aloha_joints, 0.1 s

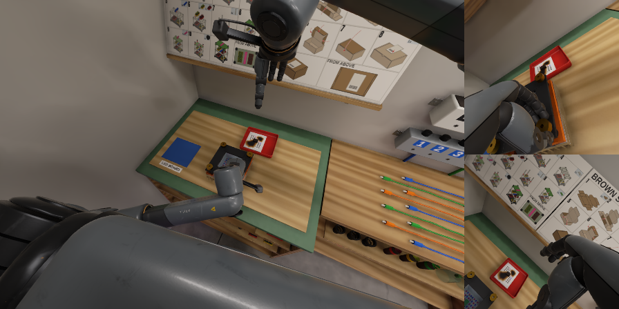R joints 96 44 -62 101 -111 93 -106, 502 47 454, 0 0 -100, 100 0 0, 96, tips 17 -13 122, 29 106 123, 6 107 125, -18 107 121. L joints 4 34 -57 123 -14 -83 71, 412 77 104, 0 0 -100, -99 -11 0, 19, tips 17 -29 123, 25 -64 124, 6 -64 124, -13 -40 63. Torso joints 770. Base. Head 16 56. Camera 117 18 713, 54 15 -83, 28 -96 0
[0.062, 0.590, -0.996, 2.150, -0.242, -1.440, 1.244, 0.19, 0.017, -0.029, 0.123, 0.025, -0.064, 0.124, 0.006, -0.064, 0.124, -0.013, -0.040, 0.063, 1.667, 0.767, -1.077, 1.759, -1.937, 1.632, -1.842, 1.00, 0.017, -0.013, 0.122, 0.029, 0.106, 0.123, 0.006, 0.107, 0.125, -0.018, 0.107, 0.121, 0.770, 0.000, 0.000, 0.000, 0.279, 0.977]

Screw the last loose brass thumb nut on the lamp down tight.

[0.140, 0.854, -0.997, 2.234, 0.068, -1.077, 0.891, 0.03, 0.018, -0.044, 0.119, 0.025, -0.057, 0.122, 0.006, -0.055, 0.121, -0.013, -0.040, 0.061, 1.667, 0.767, -1.077, 1.757, -1.937, 1.631, -1.844, 1.00, 0.017, -0.013, 0.122, 0.029, 0.106, 0.124, 0.006, 0.107, 0.125, -0.018, 0.107, 0.121, 0.770, 0.000, 0.000, 0.000, 0.280, 0.977]
